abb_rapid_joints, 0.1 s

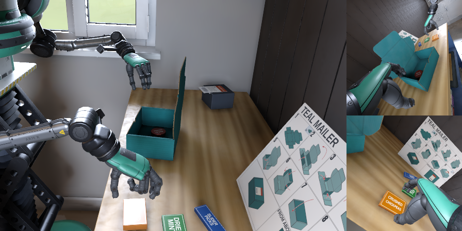R joints -4 24 7 108 29 -68 -5, 446 -324 916, 0 0 -100, 99 11 0, 73, tips 15 3 124, 23 91 126, 6 91 125, -10 41 66, -21 39 60. L joints -11 39 6 115 79 -57 -48, 416 227 985, 23 -26 -94, -60 72 -35, 71, tips 15 -4 125, 24 -89 125, 6 -89 125, -10 -40 66, -21 -40 59. Torso joints 394. Base. Camera 505 -940 1419, 4 90 -43, 100 -2 5
T_ROB_R: MoveAbsJ [-4.0,23.8,7.4,108.4,28.5,-68.4,-5.3], vmax, fine, tool0;
T_ROB_R: g_MoveTo 72.9;
T_ROB_R: Set_thumb [14.7,2.9,124.5];
T_ROB_R: Set_index [23.5,90.9,125.6];
T_ROB_R: Set_middle [5.8,90.6,125.2];
T_ROB_R: Set_ring [-10.1,40.5,66.0];
T_ROB_R: Set_little [-21.5,38.9,59.7];
T_ROB_L: MoveAbsJ [-11.2,39.2,5.7,114.5,79.0,-56.7,-47.8], vmax, fine, tool0;
T_ROB_L: g_MoveTo 70.6;
T_ROB_L: Set_thumb [15.1,-3.7,124.7];
T_ROB_L: Set_index [23.8,-89.4,125.4];
T_ROB_L: Set_middle [5.9,-89.4,125.1];
T_ROB_L: Set_ring [-10.1,-40.4,65.9];
T_ROB_L: Set_little [-21.3,-39.6,59.4];
Set_torso [394.0];
Set_base [0.0,0.0,0.0];

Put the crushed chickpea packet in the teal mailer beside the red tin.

T_ROB_R: MoveAbsJ [-4.2,23.8,7.2,108.8,27.9,-68.3,-5.1], vmax, fine, tool0;
T_ROB_R: Set_thumb [14.9,2.9,124.3];
T_ROB_R: Set_index [23.5,90.4,125.7];
T_ROB_R: Set_middle [5.8,90.2,125.2];
T_ROB_R: Set_ring [-10.2,40.9,66.0];
T_ROB_R: Set_little [-20.8,38.9,59.7];
T_ROB_L: MoveAbsJ [-11.0,39.3,5.6,114.5,79.0,-56.9,-47.8], vmax, fine, tool0;
T_ROB_L: g_MoveTo 70.7;
T_ROB_L: Set_thumb [15.2,-3.7,124.7];
T_ROB_L: Set_index [23.8,-89.9,125.3];
T_ROB_L: Set_middle [5.9,-89.5,125.2];
T_ROB_L: Set_ring [-10.2,-40.4,65.7];
T_ROB_L: Set_little [-21.0,-39.6,59.5];
